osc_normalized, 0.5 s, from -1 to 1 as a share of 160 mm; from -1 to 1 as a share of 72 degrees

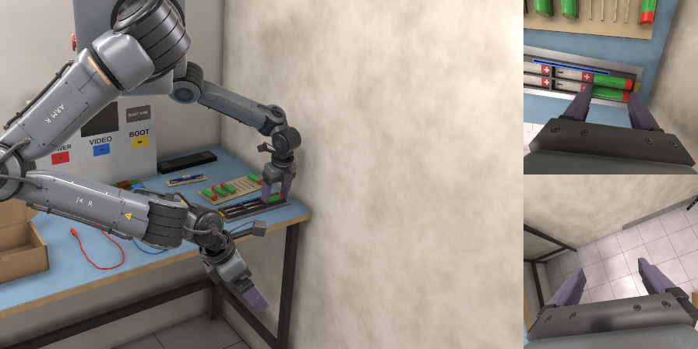R 218 -316 203, 53 11 -84, 16 -99 -3, 94. L 455 345 34, -6 17 -98, 94 35 0, 64. Base. Camera -37 -1276 969, 24 86 -45, 97 -24 6

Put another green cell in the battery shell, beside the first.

[0.000, 0.000, 0.000, 0.000, 0.000, 0.000, -1.00, 0.001, -0.004, -0.016, 0.001, -0.002, -0.001, -0.68, 0.000, 0.000, 0.000]
